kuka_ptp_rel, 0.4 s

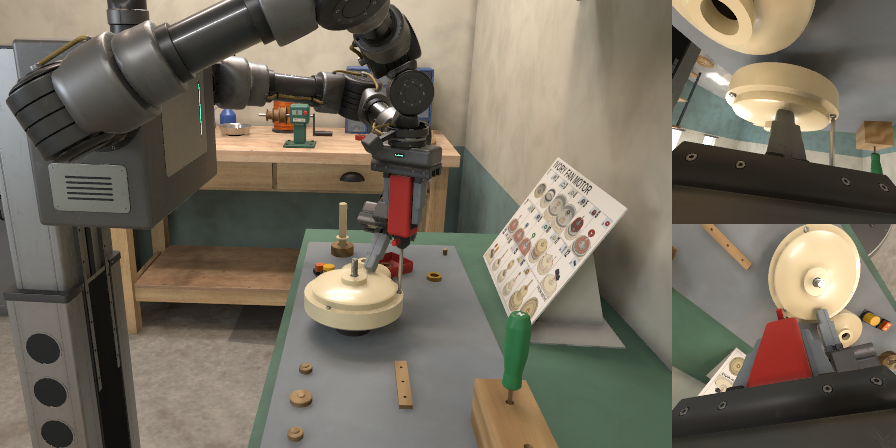R joints 118 -4 -117 91 -60 28 125, 506 4 240, 1 0 -100, -87 50 -1, 42. L joints 84 31 -102 99 -45 26 45, 454 60 120, -32 -63 -71, 89 -46 1, 0. Torso joints 751. Base. Camera 463 -956 539, -7 95 -32, 100 8 2

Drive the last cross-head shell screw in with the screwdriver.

R: PTP_REL {A1 -0.05, A2 -0.01, A3 -0.02, A4 -0.03, A5 0.01, A6 -0.04, A7 -0.02}
R: GRIP(29.6)
